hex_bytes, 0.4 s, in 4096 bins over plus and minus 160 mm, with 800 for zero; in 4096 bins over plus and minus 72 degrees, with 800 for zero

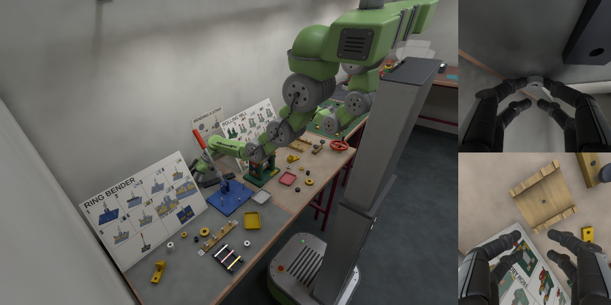R 313 731 1225, 0 100 0, 27 0 -96, 39, tips 18 -27 146, 18 27 146, -18 28 147, -18 -27 146. L -271 815 903, -64 71 -30, 43 0 -90, 20, tips 18 18 146, 18 -18 146, -18 -12 144, -18 12 144. Base. Camera 841, -4 58 82, 100 7 0

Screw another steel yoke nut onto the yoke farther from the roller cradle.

800800800800800800B1F8008008008008008008008008008008008008BB7CB6AB879842822F668008008008008008008007EF803800811803800800800
